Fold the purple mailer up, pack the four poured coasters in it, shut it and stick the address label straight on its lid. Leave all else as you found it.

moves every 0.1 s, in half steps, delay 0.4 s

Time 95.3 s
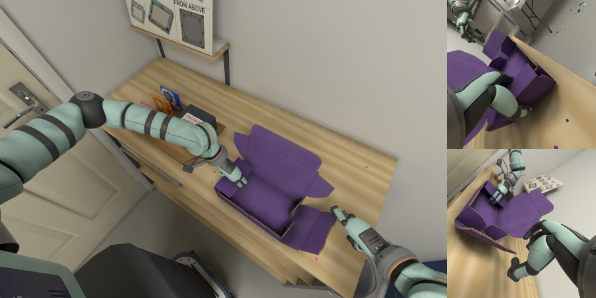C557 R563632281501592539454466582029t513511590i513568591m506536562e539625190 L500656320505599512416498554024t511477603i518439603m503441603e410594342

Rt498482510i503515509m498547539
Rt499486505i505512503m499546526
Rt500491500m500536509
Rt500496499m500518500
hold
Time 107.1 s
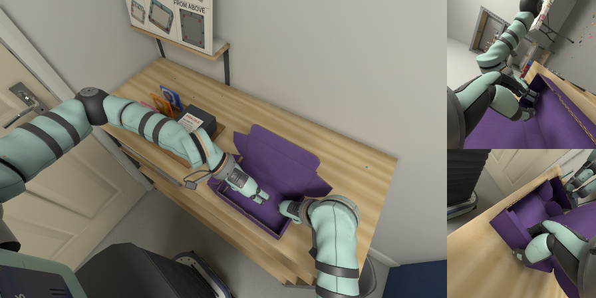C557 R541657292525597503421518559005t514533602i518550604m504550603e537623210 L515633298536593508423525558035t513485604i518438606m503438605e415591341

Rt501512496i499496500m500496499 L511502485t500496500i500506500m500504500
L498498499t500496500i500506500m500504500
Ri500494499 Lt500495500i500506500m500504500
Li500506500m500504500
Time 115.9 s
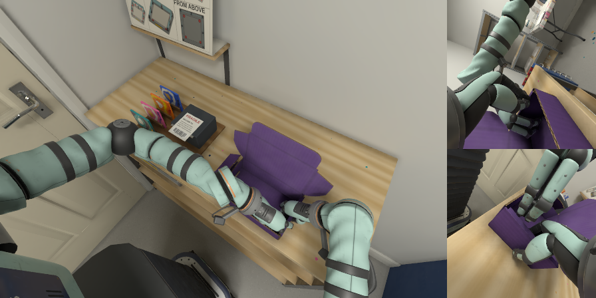C557 R541658292506600502420504559005t513533603i518550604m504550604e537622212 L531644284543590508425531558000t512466604i518459605m503459605e431606328

hold
hold
hold
Rt502509497i500499500m500498500
Rt502507497i500501500
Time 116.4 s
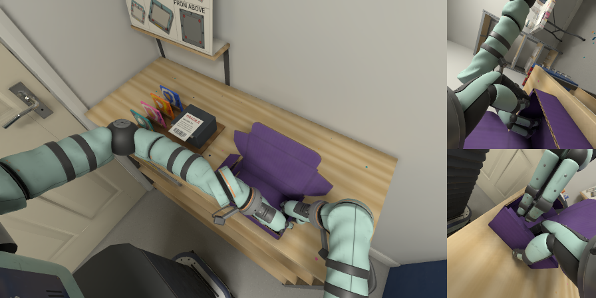C557 R541658292506600502420504559005t513533603i518550604m504550604e537622212 L531644284543590508425531558000t512466604i518459605m503459605e431606328

Rt502506498m500499500
Rt501505499
R500508500t501504499i500502501
Rt501504499
Rt501503499i500502501
R500502500t500501499i500501500m500499500e495508501
R499498502t500500499m500501500
R499496502t500499500i500501500m500502500
R502494501i500501500
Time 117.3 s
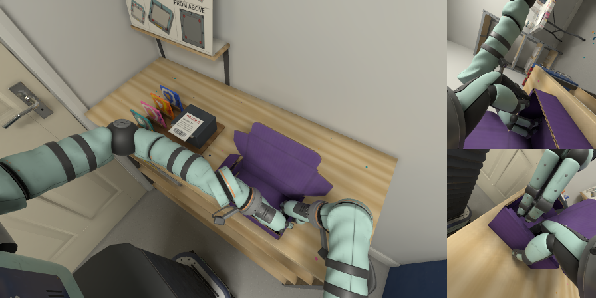C557 R541658292506600502420504559006t513531603i517549604m503550604e536622212 L531644284543590508425531558000t512467603i518459605m503459605e431606328

Rt500501500i500499500m500501500
Ri500498500
Rt500502500
hold
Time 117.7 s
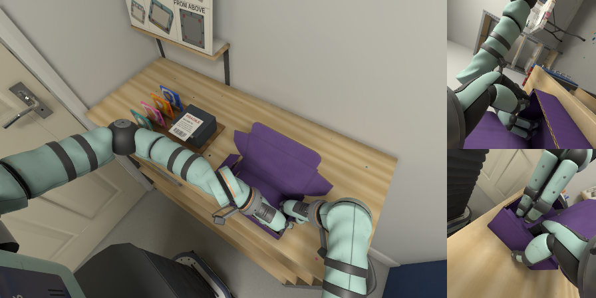C557 R540658292506600502420504559010t513528603i517550604m503551604e536623212 L531644284543590508425531558000t512467603i518460605m503459605e431606328

hold
Rt500502499
R503500499
R504500498t501503499
hold
Ri500499499
hold
Rt500502499 Lt500497499
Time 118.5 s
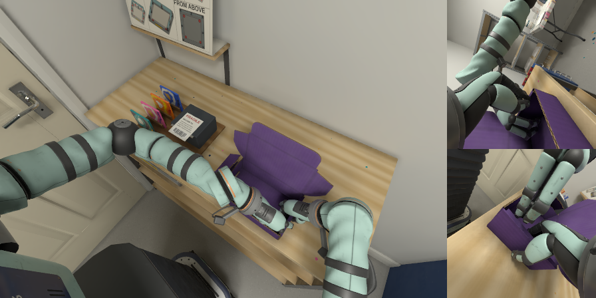C557 R541657293506600502420504559009t513529604i517549604m503552604e536622213 L531644284543590508425531558000t512467603i518459605m503459605e431606328

hold
Rt499498501i500505502m500500501 L497504501
R498500499t499497501m500497501 L495502504t500501500i500498500m500496501
R499504497t499497501 L492496507t500509501i501490501m500491501
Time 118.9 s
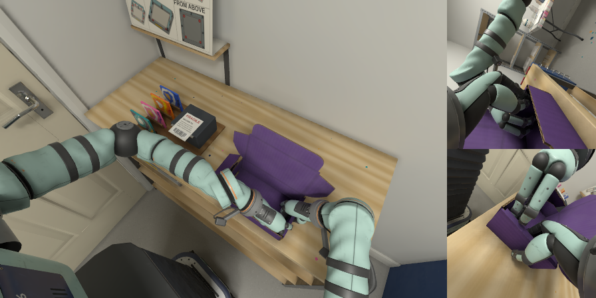C557 R541658292506600502420504559008t514530603i517550604m503552604e536623212 L531647284542590508424530558000t512467603i519459605m504460604e431607328

R501506498m500495500 L489478503501498503500t500515501i500482501m500482501
R501508498t500502500i500499500m500499499 L487456499497496505500t500515501i500481501m500486500
R499510497t501510497i500495498m500497498 L481452501494496510500i500486499m500487500
Rt502517494i500491497m500495497 L475458507490496517500i499494499
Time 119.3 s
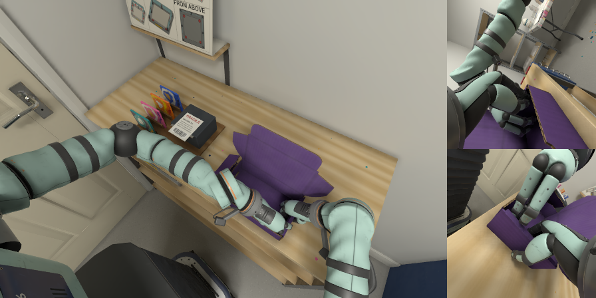C557 R541658292506600502420504559012t513528604i517553605m503551605e536623212 L531647285542590509424530558000t512467603i519458605m503459605e430607328

R502510497t502517494i500490497 L474464508485496522500i499499499
Rm500495498 L474468508485496522500t501500500i499501500
Ri499494498 L480478507491498516500
hold
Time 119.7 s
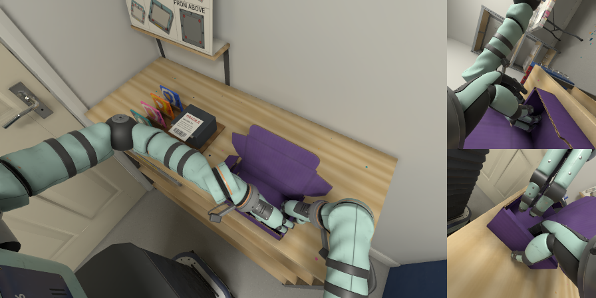C557 R541658292506600503420503559009t513529604i517552605m503549605e536623212 L528640285538592508422528556027t512481604i519440606m503443605e430603331

hold
hold
hold
L510504494503500495500t500498500i500502500m500502500
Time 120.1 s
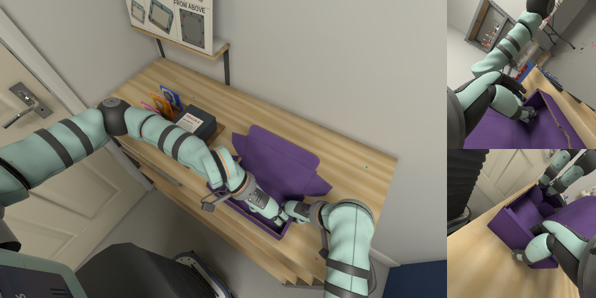C557 R541658292506600503420503559005t513531603i518548603m503549604e536623212 L522634287524597500417521551031t512482604i518439605m503439605e429594335

L520510489507500488500t500495500i500505500m500505500
L524510486508502486500t500495500i500505500
L521510487508502486500t500495500i500505500m500505500
L521510487510502487500t500496500i500505500m500505500
L521510487510502487500t500496500i500505500m500505500
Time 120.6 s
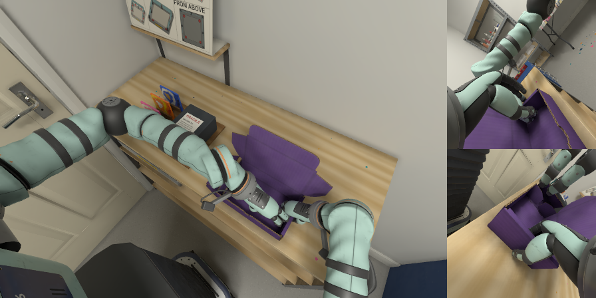C557 R541658292506600503420503559005t513531604i517548603m503549604e536623212 L523634286525597501417521552030t513482604i518440605m503439605e429594335

L518510489507500488500t500496500i500505500m500505500
L514508492505500491500t500496500i500505500m500505500
L509508496503500495500t500496500i500505500m500505500
L503508502t500496500i500506500m500505500
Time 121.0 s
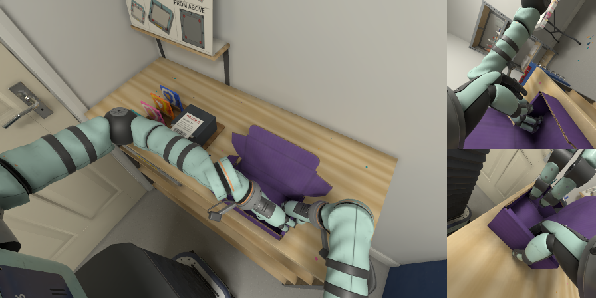C557 R541658292506600503420503559005t513531604i517548603m503549604e536623212 L528637284535593507420526555018t513476604i518446605m503446605e432600331

L501504503t500495500i500506500m500505500
L500504500t500495500i500505500m500505500
L500504500t500495500m500504500
L500502500t500495500
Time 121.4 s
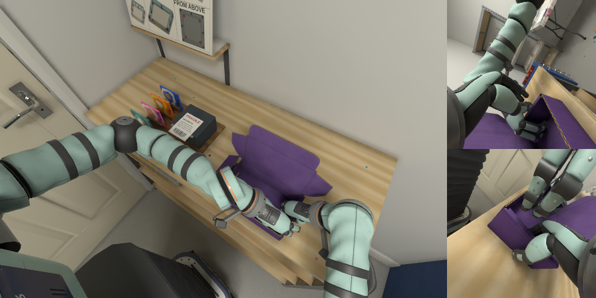C557 R541658292506600503420503559005t513531604i517548603m503549604e536623212 L532639282541590510422529556008t513472605i518452606m503451605e433604328

L498502499t500492497i499507497m500503498
L498502499t502482493i498513495m500506497
L500502500t501492497i499506498m500503499
L500504500t501496499i501502499m500501500
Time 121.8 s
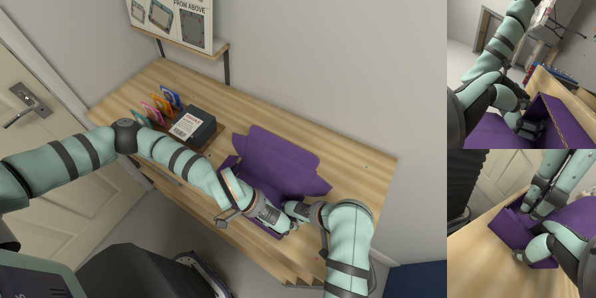C557 R541658292506600503420503559005t513531604i517548603m503549604e536623212 L532640283542590510422529556000t513467605i518457606m503457606e433605328

L500508500t502497499i503501500m501500500
L499512502t501498499
Rt501515494i500495499m501494498 L499516502
L500516500t501497499
